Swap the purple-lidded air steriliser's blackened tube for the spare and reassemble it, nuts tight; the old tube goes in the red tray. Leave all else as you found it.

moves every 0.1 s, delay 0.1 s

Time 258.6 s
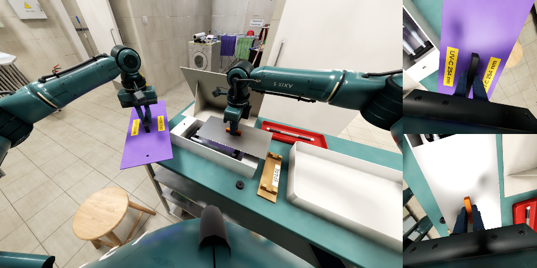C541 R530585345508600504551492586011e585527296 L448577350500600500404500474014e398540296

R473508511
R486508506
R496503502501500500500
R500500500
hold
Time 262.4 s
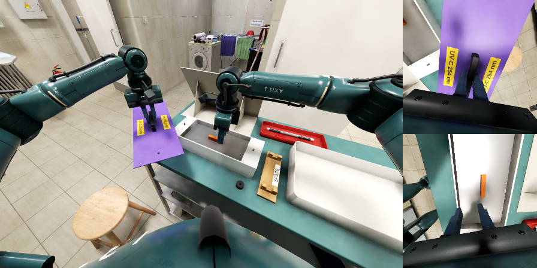C541 R522586334500600501530499595035e587530297 L454577352501600500408500460014e403540300

R517500451499479500500 L543502514501480500500
R516501452499479500500 L543502512500480500500
R516505453499478500500e524499484 L544501509500480500500e539496513
R515510457499478500500 L544501505501481500500e536494509
R509517471499478500500 L545501500501481500500
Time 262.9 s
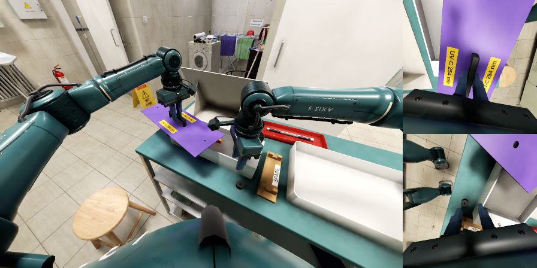C541 R530587308500600500489500599035e603529287 L478579359500600499431499427014e424539309

R504521486499480500500 L545501496501483500500
R502515495500488500500 L544501491500490500500
R501505499500496500500 L542501485
L541501482
L539503484
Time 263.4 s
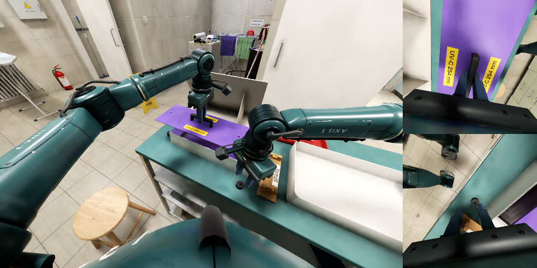C541 R533595300500600500462500592035e606533285 L503581355499600500451499413014e444539311

L527511489
L513518494
L504512498
L501503499
hold
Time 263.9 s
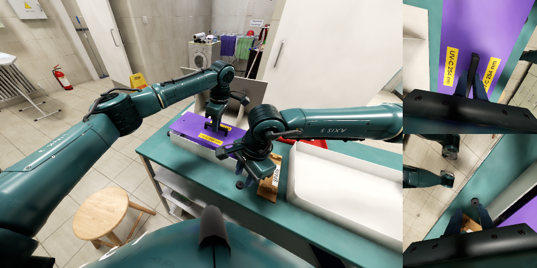C541 R533595300500600500462500592035e606533285 L515587350499600500450499413014e453543310

hold
hold
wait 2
L499501500
L499503500e498500500
L500504500500500499500e497500500
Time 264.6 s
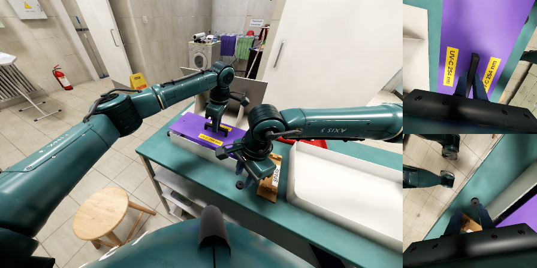C541 R533595300500600500462500592035e606533285 L515588350499600500450499413014e452543310

L500504500e497501500
L500505500
L500504500
L500503500
L500504499501500500500
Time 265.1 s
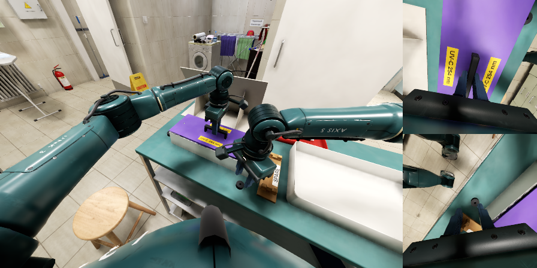C541 R533595300500600500462500592035e606533285 L515591350500600500450500413014e452544310

L500504499
L500503500
hold
hold
L500501500500500500521
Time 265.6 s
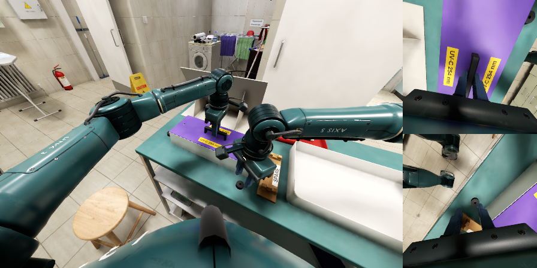C541 R533595300500600500462500592035e606533285 L515593350500600500451500413014e452545310

hold
hold
hold
L500499500
L499489501
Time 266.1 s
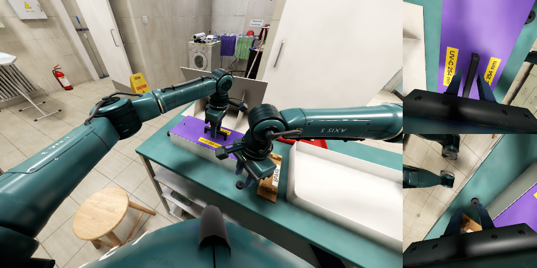C541 R533595300500600500462500592035e606533285 L515593350500600500451500413035e452545310

L496476502
L482474507500501500500
L467481513500502500500
L458490517500504500500
L455496519500505500500e470496500
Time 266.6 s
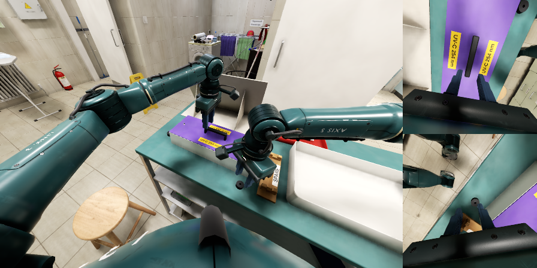C541 R533595300500600500462500592035e606533285 L505583354500600500449500414035e446541311

L454500520500504500500e470496498
L455500520500504500500
L455501519500505500500
L454501519500505501500
L454502519500504501500
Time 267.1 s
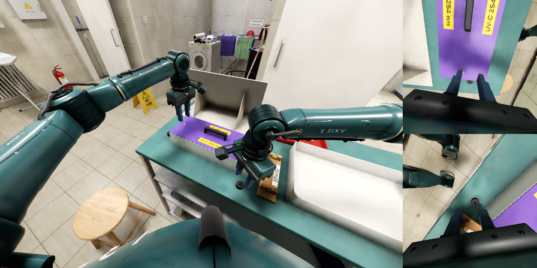C541 R533595300500600500462500592035e606533285 L479583365501600500441501419035e431540310

L456505519500504500500
L465519516500505500500
L475532511500505500500
L487534506500504501500
L495529502501504501500e498509500
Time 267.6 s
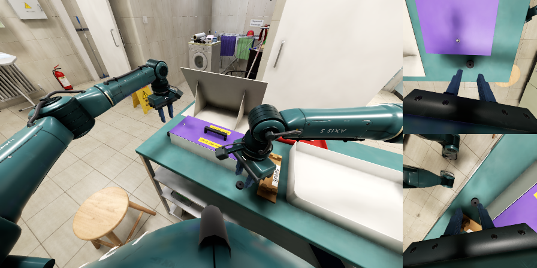C541 R533595300500600500462500592035e606533285 L460593373501600500434500425035e423543308

L500518500501503500500e498504500
Le499502500
hold
hold
hold
R504511509 L501511499
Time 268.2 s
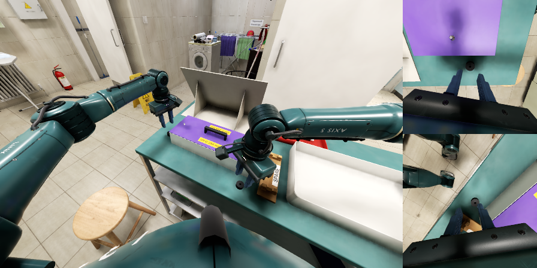C541 R533595300500600500462500592035e606533285 L460599374500600501432501427035e423546308

R507522516 L502521499
R506529513 L501526500
R503531505 L501524500
R501531501 L500522499
R500525500 L500517500
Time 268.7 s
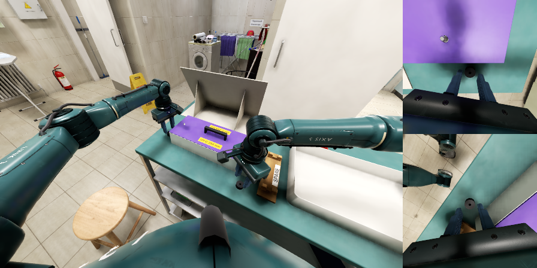C541 R536607304500600499462500592035e607540285 L460609373500600500432501427035e423551307

R499514500 L500510500
R500504500
hold
L500500500
R500500500
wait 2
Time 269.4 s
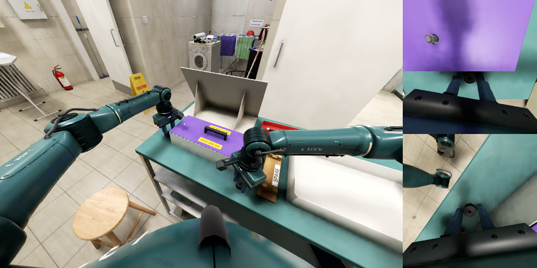C541 R536614305500600500462500592035e606543285 L460614373500600501432501427035e424554307

R500500500500500500486 L500500500500501500486
hold
hold
R500500500500500500491
R500492500500495500500 L500493500500495500500
R500477500500485500500 L500481500500488500492
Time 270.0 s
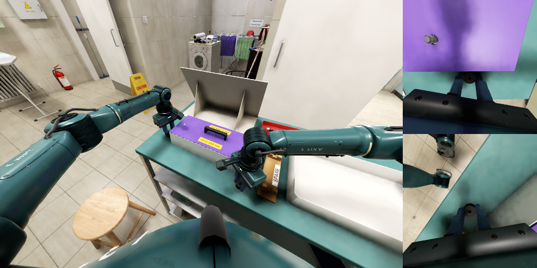C541 R536614305500600500462500592026e606543285 L460614373500600501431501428026e424554307

R500463500500474500500 L500469500500480500500
R500454500500465500500 L500460500499473500500
R501450502500460500500e502472497 L500457500499468500500e499477502
R502450504500459500500 L500456500500467500500e500478502
R508458513499459499500 L505458499500467500500e505481503
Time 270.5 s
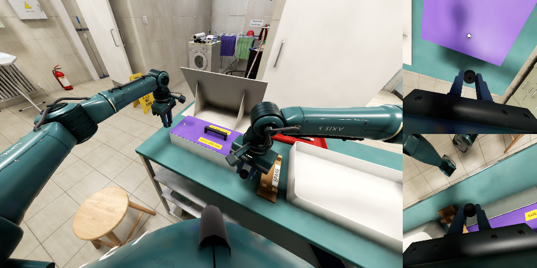C541 R536593305500600500420499560026e608532284 L460597373500600500467500406026e423546308

R516472528499459499500 L516463498500468500500e512482504
R523485540500458500500 L528472497500467500500
R525495543500459500500 L536487495500467500500
R522500539500459500500 L536496494500467500500
R517501533501459500500 L529499495500467499500
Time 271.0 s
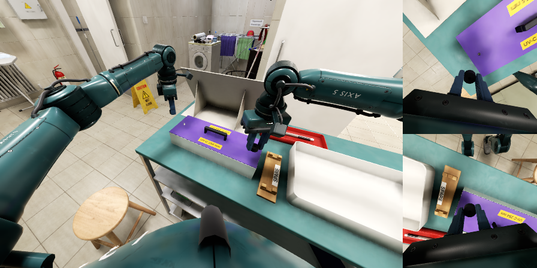C541 R545579320500600499401500486026e609529282 L471580372500600500529500404026e431538310

R512501521501468500500 L519500497500475499500
R505500509501484500500 L509501499500488500500
hold
L499500500
hold
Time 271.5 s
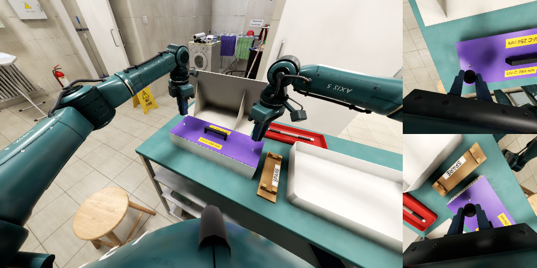C541 R550579330500600500417500444026e609530283 L480579370500600499561500421026e437538311

hold
hold
hold
R501515500 L501515500
R501529500 L501529500
R501530500 L501530501
